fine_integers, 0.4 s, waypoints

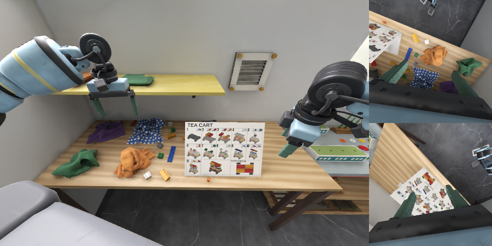R 492 -204 362, 22 -7 -97, -93 28 -23, 75. L 441 372 403, 0 -1 -100, -40 92 -1, 110. Base. Head 17 37. Camera 133 26 648, 77 23 -60, 29 -96 0
49218,-20360,36186,-17883,23983,-2820,7500,44064,37242,40328,-6391,30754,-105,11000,0,0,0,2908,6377

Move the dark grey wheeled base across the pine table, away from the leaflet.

49253,-20457,36165,-17878,23980,-2804,7500,44105,37141,40353,-6391,30760,-84,11000,5227,-5345,1107,2906,6376
